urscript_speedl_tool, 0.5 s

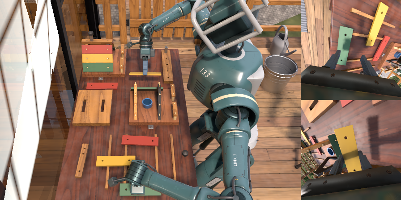R -7 1007 1161, 0 86 -52, 3 52 86, 45. L -25 1012 556, 0 92 40, 0 -40 92, 62. Base. Camera 1098, 1 72 69, 100 -2 0

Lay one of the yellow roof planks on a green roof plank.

speedl(in_tool([-0.015, -0.104, 0.008, 0.67, -0.03, -0.08]), a=5) # right
rq_move(174) # right
speedl(in_tool([0.000, 0.000, 0.000, 0.00, 0.00, 0.00]), a=5) # left
rq_move(110) # left
set_base([0.000, 0.000, 0.000])
